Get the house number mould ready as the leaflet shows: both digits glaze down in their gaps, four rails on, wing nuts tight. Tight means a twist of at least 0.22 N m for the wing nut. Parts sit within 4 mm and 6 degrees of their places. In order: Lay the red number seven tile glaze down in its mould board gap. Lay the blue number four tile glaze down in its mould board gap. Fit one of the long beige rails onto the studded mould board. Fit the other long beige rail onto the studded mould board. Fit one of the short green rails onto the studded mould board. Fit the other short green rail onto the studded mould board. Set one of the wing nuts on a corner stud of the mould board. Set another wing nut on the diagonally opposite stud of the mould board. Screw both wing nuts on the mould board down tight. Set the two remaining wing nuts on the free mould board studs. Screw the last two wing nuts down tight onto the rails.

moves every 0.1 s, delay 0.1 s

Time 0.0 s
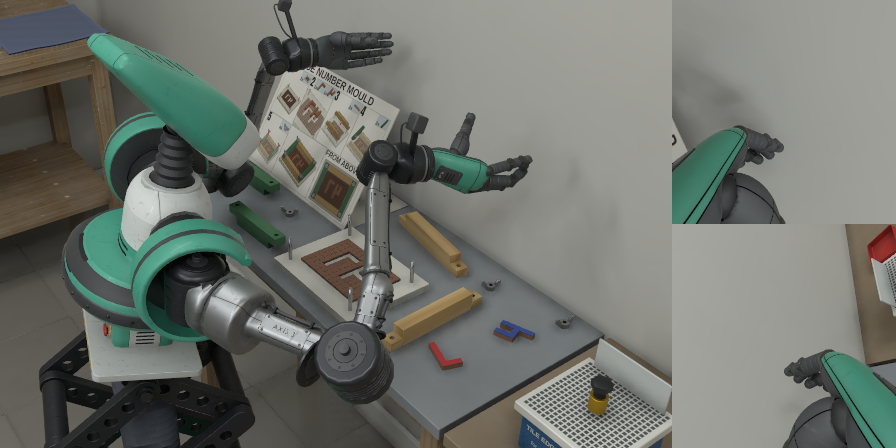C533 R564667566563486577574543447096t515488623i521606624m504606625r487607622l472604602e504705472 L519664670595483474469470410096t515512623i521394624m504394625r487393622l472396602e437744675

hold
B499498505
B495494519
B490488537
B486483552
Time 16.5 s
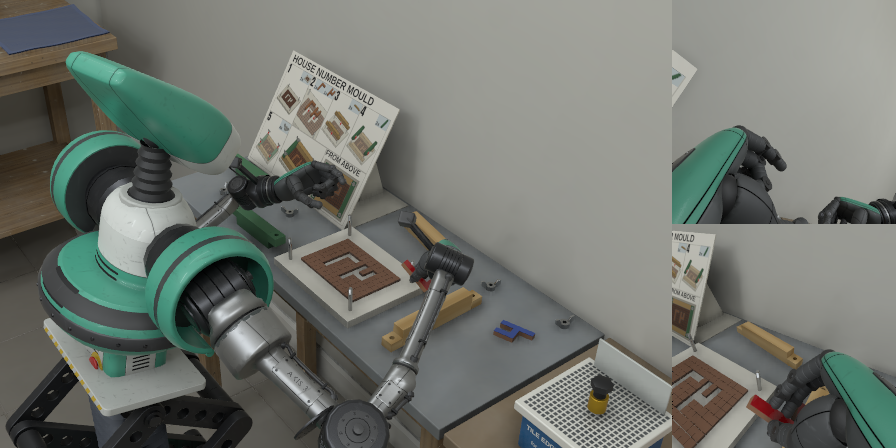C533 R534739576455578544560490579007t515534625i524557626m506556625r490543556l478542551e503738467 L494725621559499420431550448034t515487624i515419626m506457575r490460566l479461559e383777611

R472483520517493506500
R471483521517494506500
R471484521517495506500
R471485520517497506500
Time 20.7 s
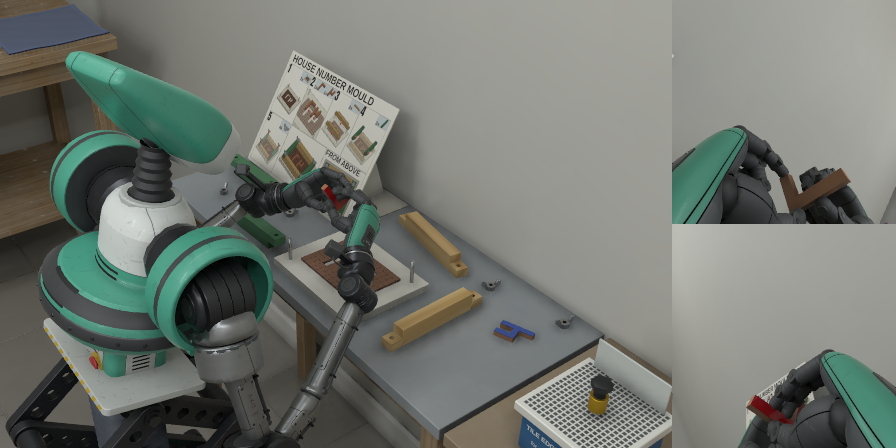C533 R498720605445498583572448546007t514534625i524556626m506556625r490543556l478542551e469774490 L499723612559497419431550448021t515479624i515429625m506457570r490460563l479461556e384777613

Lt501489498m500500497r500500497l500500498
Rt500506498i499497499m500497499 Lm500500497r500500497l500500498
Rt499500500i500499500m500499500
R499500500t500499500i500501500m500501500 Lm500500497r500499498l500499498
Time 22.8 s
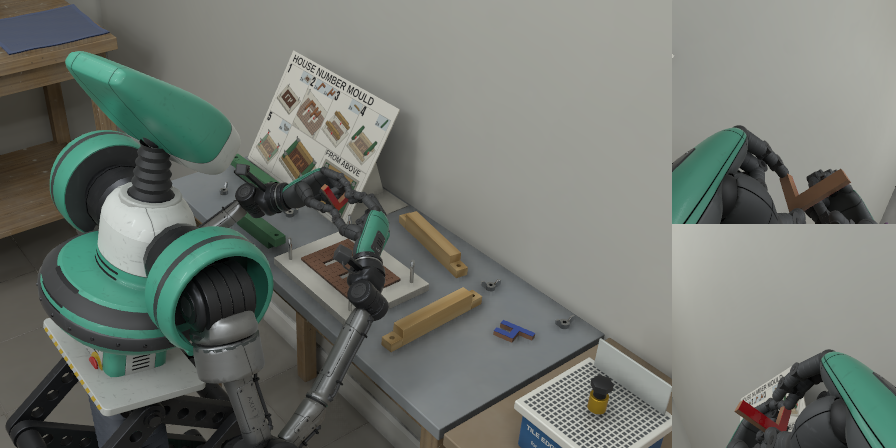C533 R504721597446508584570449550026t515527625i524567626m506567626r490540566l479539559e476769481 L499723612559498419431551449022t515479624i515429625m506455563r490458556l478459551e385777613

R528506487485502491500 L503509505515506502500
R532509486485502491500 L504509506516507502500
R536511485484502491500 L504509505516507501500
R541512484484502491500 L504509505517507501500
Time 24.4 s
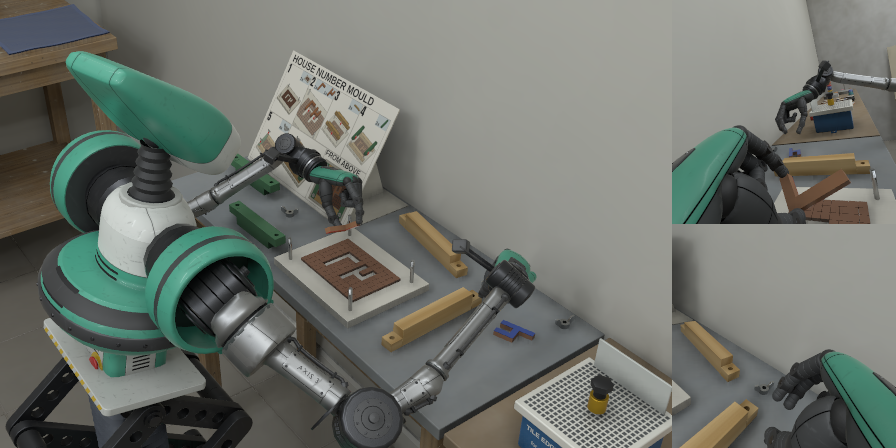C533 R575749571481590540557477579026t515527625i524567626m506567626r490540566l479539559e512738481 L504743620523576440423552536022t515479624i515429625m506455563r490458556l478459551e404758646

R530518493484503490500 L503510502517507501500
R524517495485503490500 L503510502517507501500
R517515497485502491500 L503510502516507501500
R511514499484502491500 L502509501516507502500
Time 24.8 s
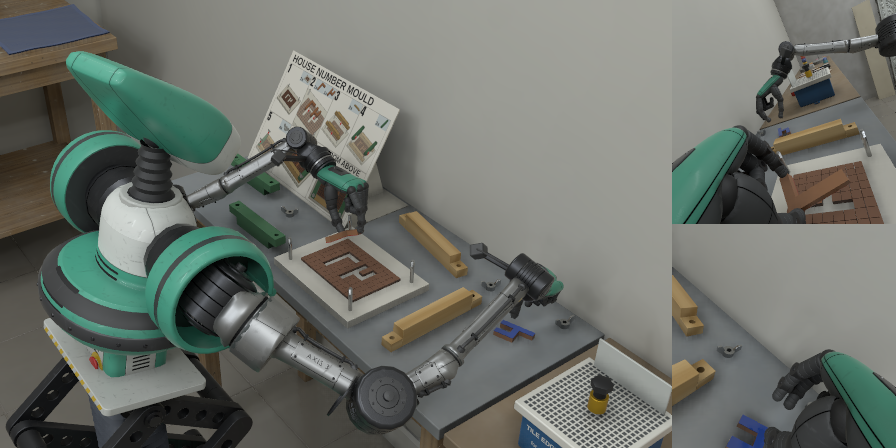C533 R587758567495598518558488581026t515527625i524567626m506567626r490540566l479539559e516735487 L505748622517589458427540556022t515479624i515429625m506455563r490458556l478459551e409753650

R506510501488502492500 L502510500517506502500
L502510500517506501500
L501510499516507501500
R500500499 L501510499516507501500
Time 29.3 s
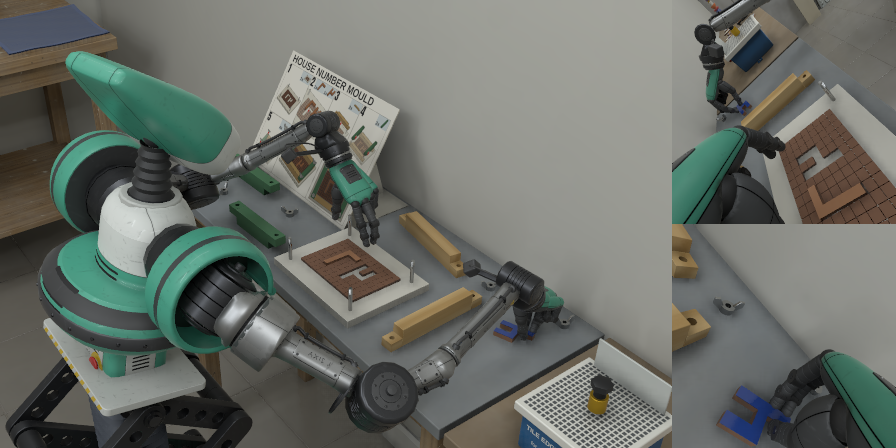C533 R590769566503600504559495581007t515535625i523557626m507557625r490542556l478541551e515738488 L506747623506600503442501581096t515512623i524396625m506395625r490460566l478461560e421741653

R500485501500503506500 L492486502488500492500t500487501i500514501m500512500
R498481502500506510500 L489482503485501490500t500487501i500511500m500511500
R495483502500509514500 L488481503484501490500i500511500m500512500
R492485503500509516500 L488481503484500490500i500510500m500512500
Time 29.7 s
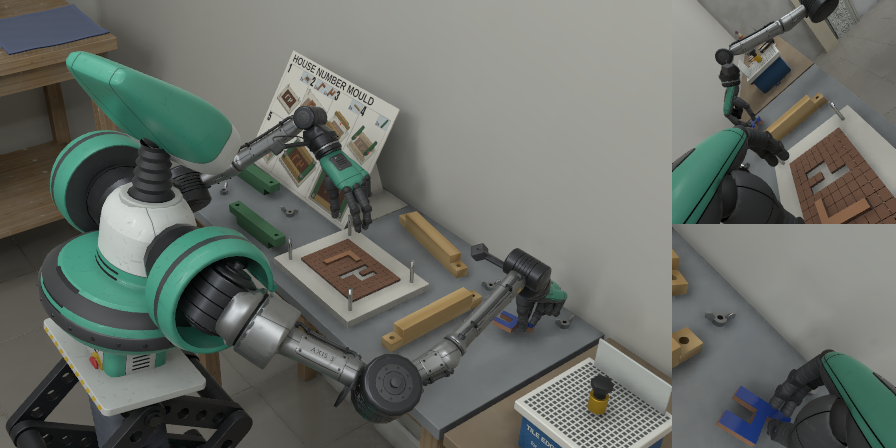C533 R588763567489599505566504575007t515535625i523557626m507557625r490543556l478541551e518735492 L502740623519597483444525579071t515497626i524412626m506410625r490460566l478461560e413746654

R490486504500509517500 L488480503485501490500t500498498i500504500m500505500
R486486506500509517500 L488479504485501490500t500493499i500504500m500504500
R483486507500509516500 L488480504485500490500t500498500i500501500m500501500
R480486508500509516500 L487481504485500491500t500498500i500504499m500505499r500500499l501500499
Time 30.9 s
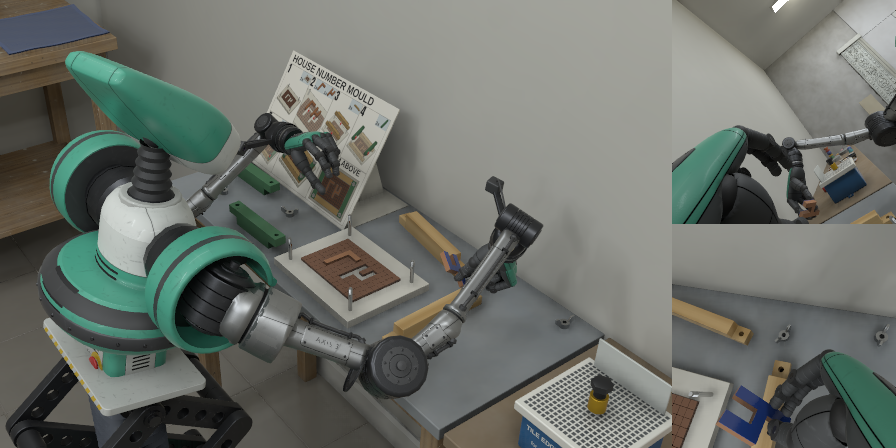C533 R556745579430567524569556545007t515535625i523557626m507557625r490543556l478541551e519734500 L492718623552548429473588539052t515487625i524421626m506420625r490460565l478461559e402765638

R465489512500508517500 L504502493486500491500l501500500
R465489512500508517500 L502502495491500494500
R465490513500509517500e497506495
R465490513500509517500e497503490 L500500499
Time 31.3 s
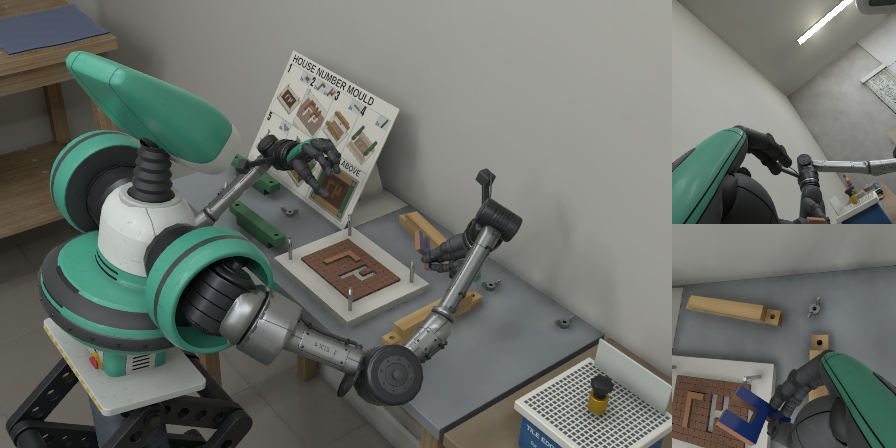C533 R540740585419548534559572537007t515535625i523557626m507557625r490543556l478541551e517738499 L493718621555532423481595526053t515488625i524419626m506419625r490460566l479461560e403769631

R465490512500509517500t500513496i499493497m499495498l500501500e496506492
R465491512500509517500
R465492512500509517500
R466492513501509516500
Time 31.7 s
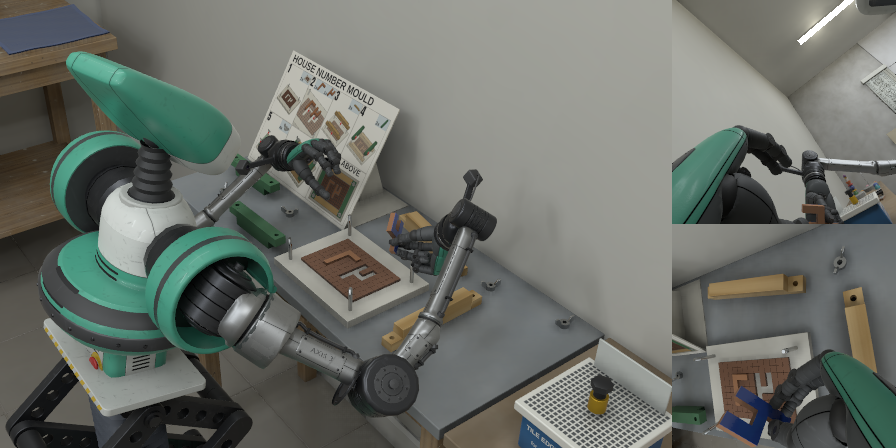C533 R525735591415527546544585530007t514535625i524557625m506557626r490543556l478542551e515742497 L493718620555533423481594527053t515488625i524419626m506419625r490460566l479461560e403769631

R467492512501509516500
R469493511500509517500
R470494511500509517500
R472495510500509517500
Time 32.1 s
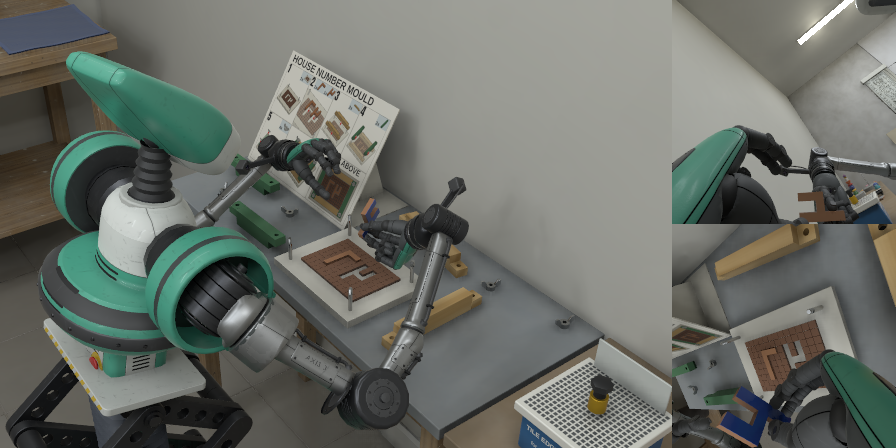C533 R511732597419506558526593526007t514535625i524557625m506557626r490543556l478542551e511748496 L493718620555533423481594527053t515488625i524419626m506419625r490460566l479461560e403769631

R474495510500509517500
R476495509500509516500
R479496508500509516500
R482497507500509516500
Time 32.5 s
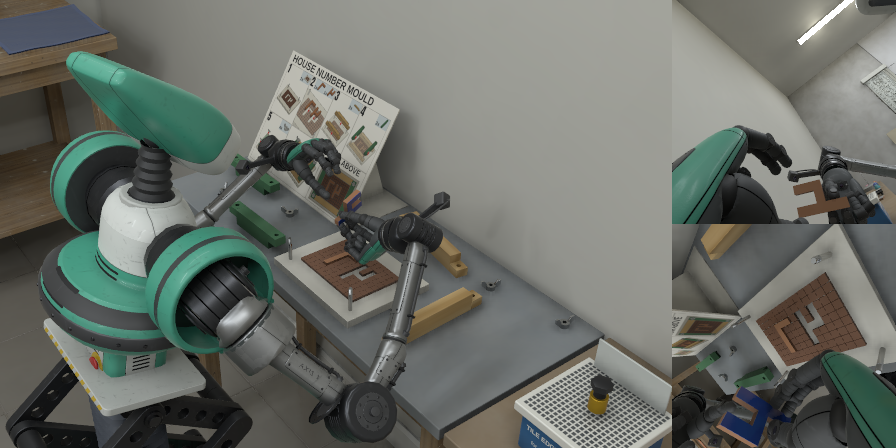C533 R501729602428487569505597524007t514535625i524557625m506557626r490543556l478542551e506753494 L493718620555533423481594527053t515488625i524419626m506419625r490460566l479461560e403769631

R484497507500509516500
R487498506501509516500
R490499505501508515500
R495499502500505510500
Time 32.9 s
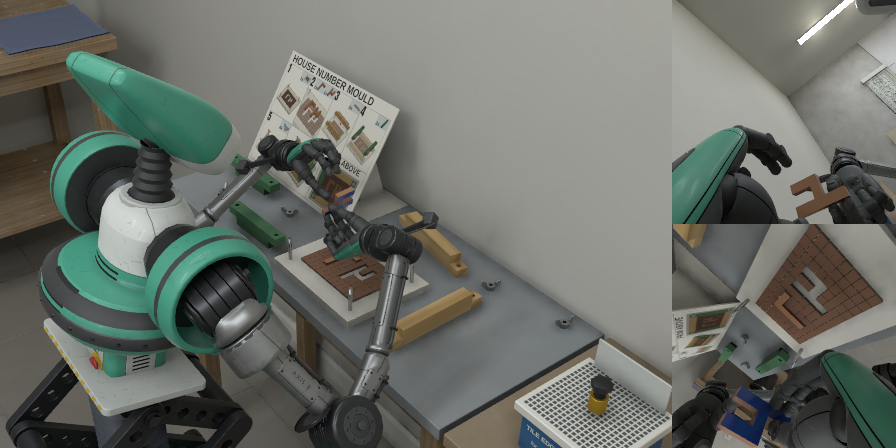C533 R496728605443471577486596525007t514535625i524557625m506557626r490543556l478542551e500759492 L493718620555533423481594527053t515488625i524419626m506419625r490460566l479461560e403769631

hold
R500500500
hold
L501499499500501500500
L505500493501502499500
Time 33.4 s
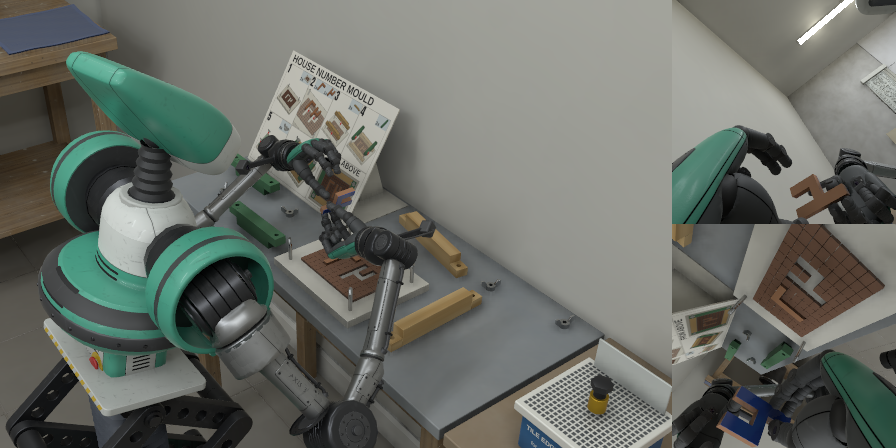C533 R496728605445470578483595525007t514535625i524557625m506557626r490543556l478542551e499759492 L493718620555533423481594527053t515488625i524419626m506419625r490460566l479461560e403769631

L510502486502504498500
L512504484
L510504485
Rt502513496 L507503489501500500500e500499500
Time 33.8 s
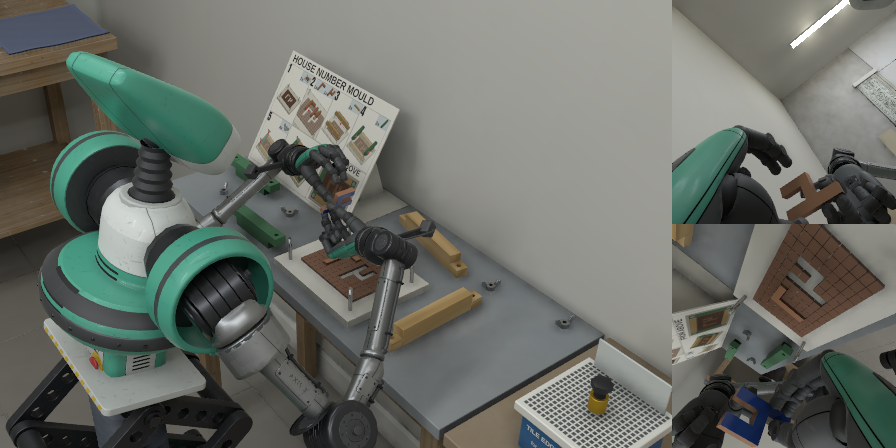C533 R496728605445470578483595525007t514535625i524557625m506557626r490543556l478542551e499759492 L498720614553533422484594529053t515488625i524419626m506419625r490460566l479461560e407769629

R499499500 L505503492e498498504
L503502496e498499503
hold
hold
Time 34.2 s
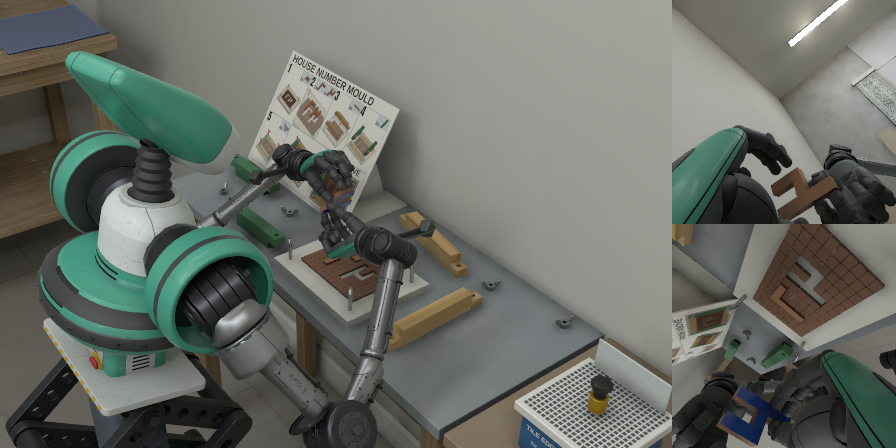C533 R496727605445470578483595525007t514535625i524557625m506557626r490543556l478542551e499759492 L499721612553534422484594530053t515488625i524419626m506419625r490460566l479461560e406768630

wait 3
Lt500495500i500505500m500505500
hold
Lt500495500i500505500m500505500
Lt500496500i500505500m500505500
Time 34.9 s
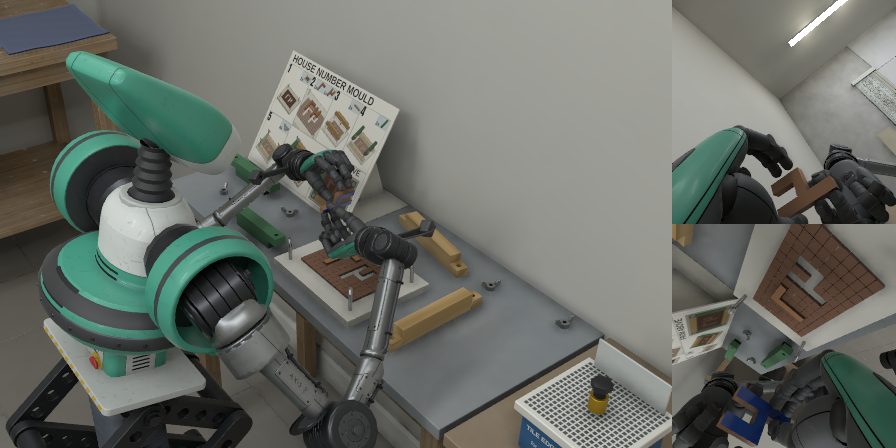C533 R496727605445470578483595525007t514535625i524557625m506557626r490543556l478542551e499759492 L499721612553534422484594530044t515483625i524424626m506424625r490460566l479461560e406768630

Lt500496500i500506500m500505500
Lt500496500i500506500m500505500
Lt500499500i500506500m500505500
Lt500498500i500502500m500501500
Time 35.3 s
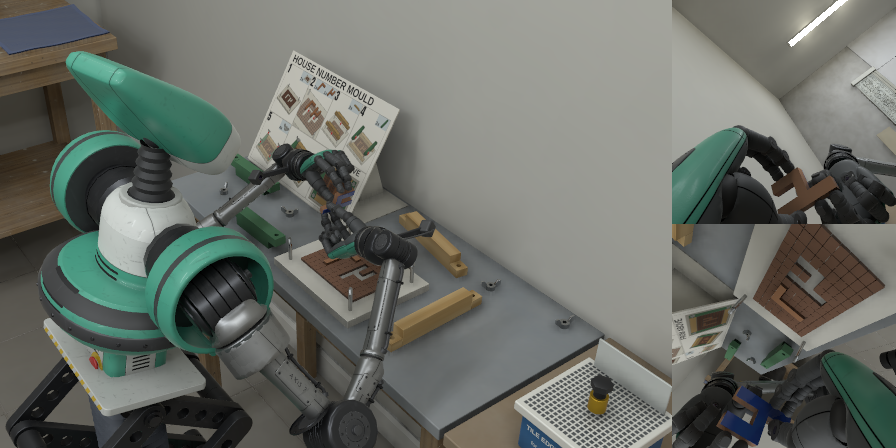C533 R496728605445470578483595525007t514535625i524557625m506557626r490543556l478542551e499759492 L499721612553534422484594530037t515482625i524429626m506429626r490460566l479461560e406768630

Lt500493499i500503499m500502499r500500499l500500499
Lt500488498i499504499m500503499r500500497l500500497
Lt501486497i499506498m500505498
Lr500500497
Li499508498m500507498r500500497l501499497
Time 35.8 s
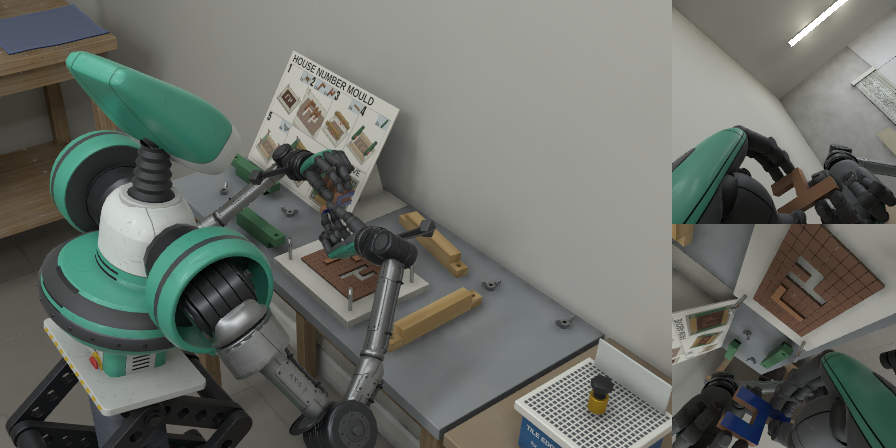C533 R496727605445470578483595525007t514535625i524557625m506557626r490543556l478542551e499759492 L499721612553534422484594530036t515480624i524429625m506429625r490460563l479461557e406769630

hold
Lr500500497
Lr500500497l500500498
hold
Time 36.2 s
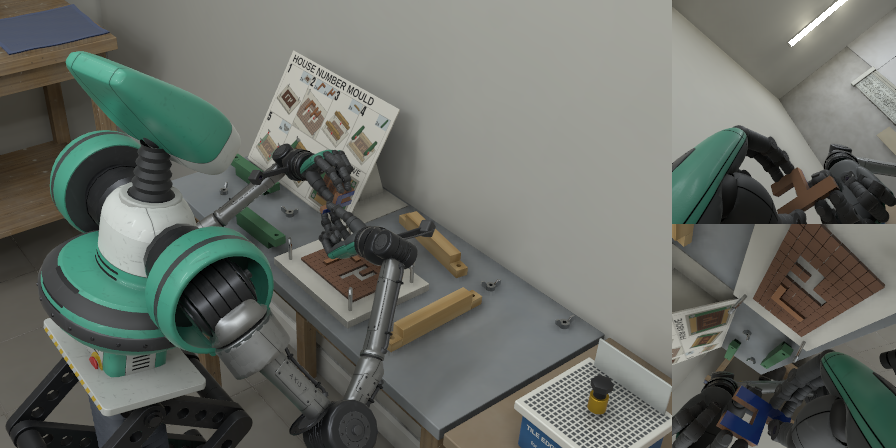C533 R496727605445470578483595525007t514535625i524557625m506557626r490543556l478542551e499759492 L499721612553534422484594530035t515480624i523430625m507430625r491460560l479460554e406769630

Rt501507498i499497499m500497499 Lr499499497l500500498
Rt500501500i500499500m500499500
Rt500499500i500501500m500501500
Rt500498500i500502500m500502500 Li500507499r500499499l500499499
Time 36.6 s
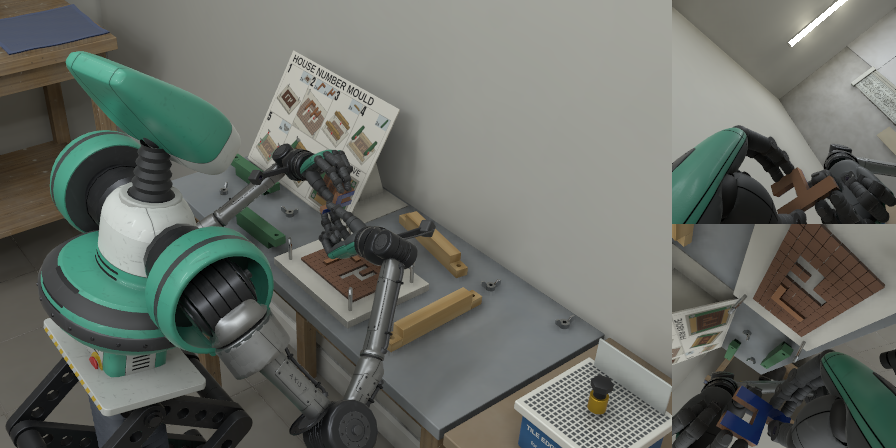C533 R496727605445470578483595525010t514533625i524558626m506558626r490543556l478542551e499759492 L499721612553534422484594530035t515480624i523430625m507430625r490459557l479460552e406769630

Rt500498500i500502500m500502500
Rt500497500i500503500m500503500
Rt501494500i500507500m500507500r500498504l501498502 Lr500498499l500499499
Rm500506499l500499503
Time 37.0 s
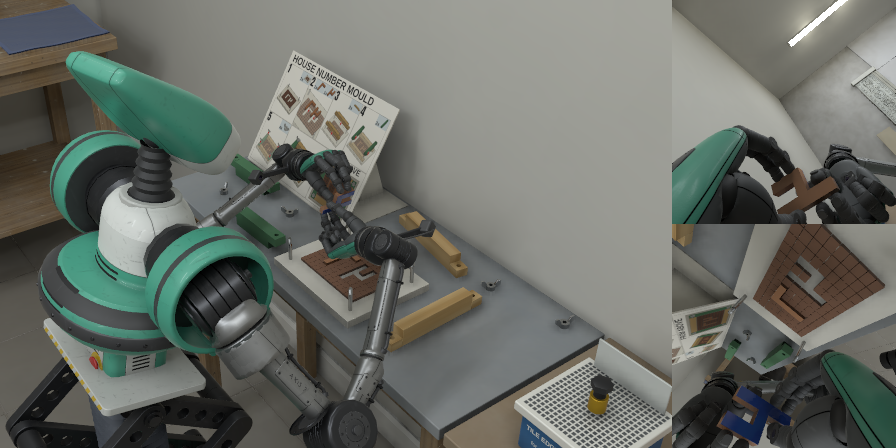C533 R496727605445470578483595525017t514530625i524562626m506562626r490543556l478542551e499759492 L499721612553534422484594530035t515480624i524430626m507430625r490458556l478459551e406769630

Rt501497499r500498507l501498505
Rl500499503
Rr500500503
Rr500500502l500500502
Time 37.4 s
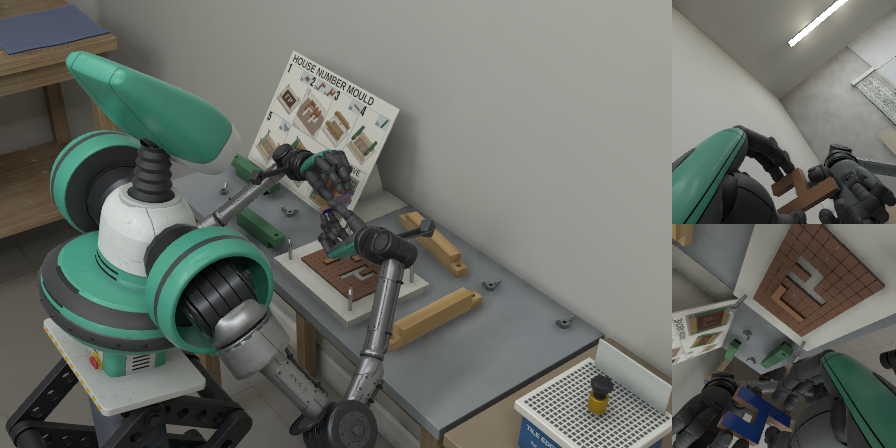C533 R496727605445470578483595525024t515527624i524566626m506566625r490541564l478540557e499759492 L499721612553534422484594530035t515480624i524430626m507430625r490457556l478458551e406769630

Rr500500502
Rr500500502
R503502496r500500502l500500502
R508504488
R511506481500499497500
R512507478501497492500l501499501
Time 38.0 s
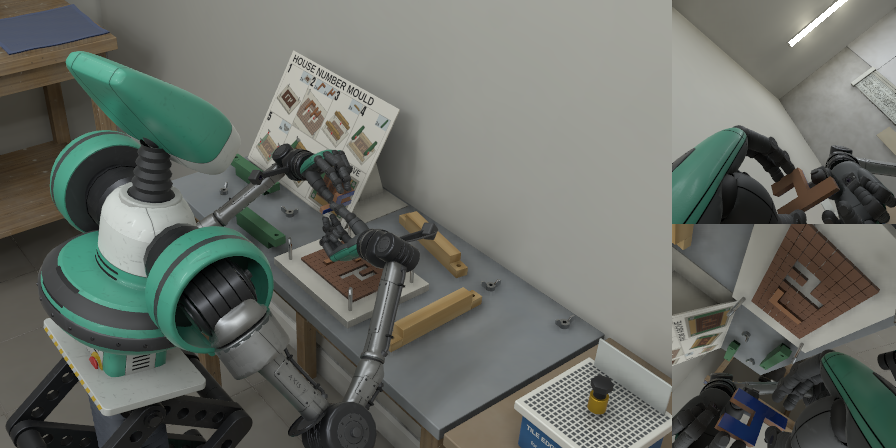C533 R498729602445470578483595525024t515527624i524566626m506566625r490541566l478540559e498758488 L499721612553534422484594530035t515480624i524430626m507430625r490457556l478458551e406768630

R507506479501495488500 L501503499503500502500
R499503482501494486500 L504510498509499505500
R492500485501494485500 L506515498514498508500
R487499487501495485500 L507517498516498509500
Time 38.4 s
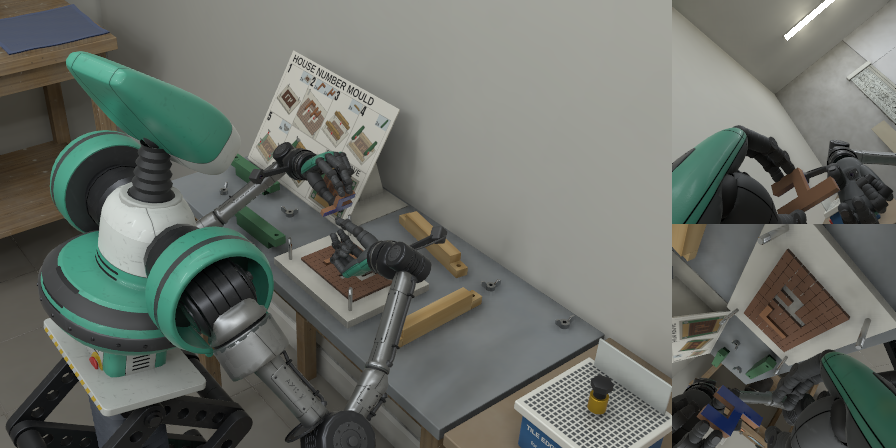C533 R499731593435480573499597526024t515527624i524566626m506566625r490541566l479539560e499755482 L500724611551543426479590538035t515480624i524430626m507430625r490457556l478458551e406767634

R486499488501495486500 L508517498517498509500
R488499488501495487500 L508517497516498509500
R492499491501496491500 L509517497516498509500
R497500496501498496500 L509517497516498509500
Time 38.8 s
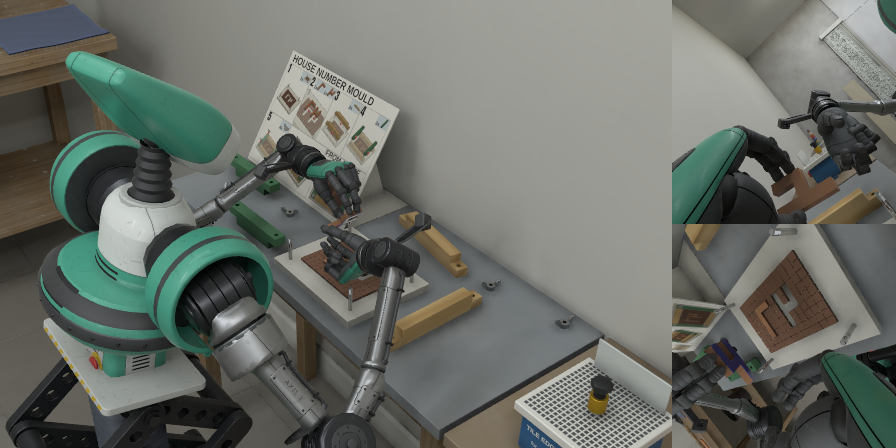C533 R494731588427493568517595527024t515527624i524566626m506566625r490541566l479539560e499753477 L504733611546566441466575557035t515480624i524430626m507430625r490457556l478458551e407761641

L508517498516498509500
L508517497516498509500
L508517497516498509500
L508517497516498509500
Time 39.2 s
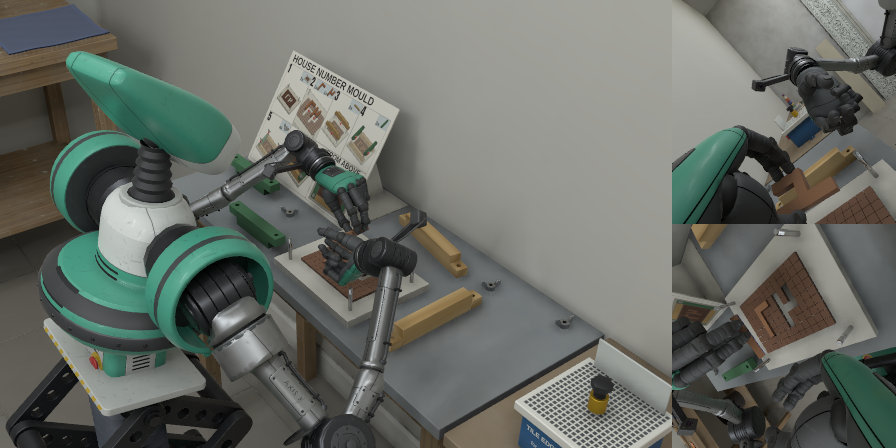C533 R493732587426494567518594528024t515527624i524566626m506566625r490541566l479539560e498753477 L507741610537584460455554572035t515480624i524430626m507430625r490457556l478458551e411756646

L507517497516498509500
L507517496516498509500
L506518496516498509500
L505518496516498509500
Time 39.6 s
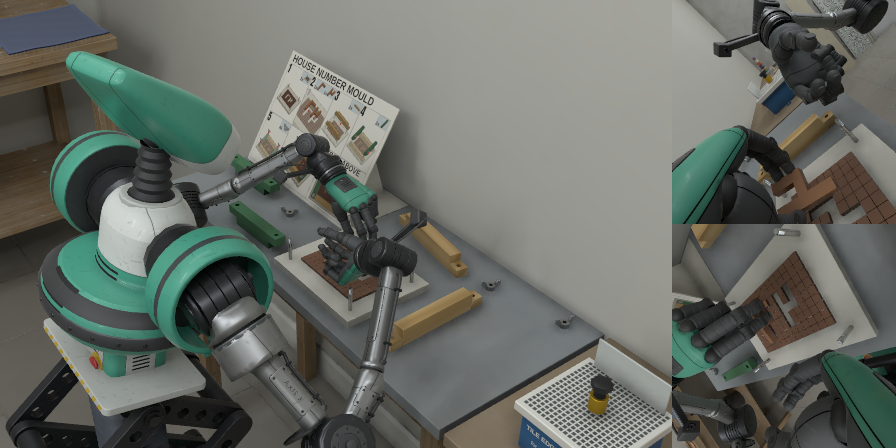C533 R493732587426494567518594528024t515527624i524566626m506566625r490541566l479539560e498753477 L510750610525595483447528580035t515480624i524430626m507430625r490457556l478458551e417750648

L503517497515498509500
L502516498514498508500
L502512498511499505500
hold
